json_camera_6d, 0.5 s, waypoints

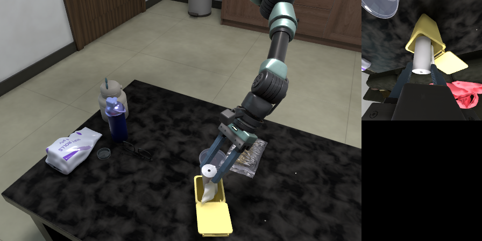R 74 124 703, -49 81 31, 52 56 -65, 40. Camera 735, 0 -75 -66
{"arm": {"position": [0.074, 0.124, 0.703], "rotation": [0.701, 0.157, 0.696, 0.515, 0.563, -0.646], "gripper": 0.040}}

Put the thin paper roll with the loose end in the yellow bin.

{"arm": {"position": [0.072, 0.175, 0.741], "rotation": [0.701, 0.157, 0.696, 0.517, 0.561, -0.647], "gripper": 0.037}}
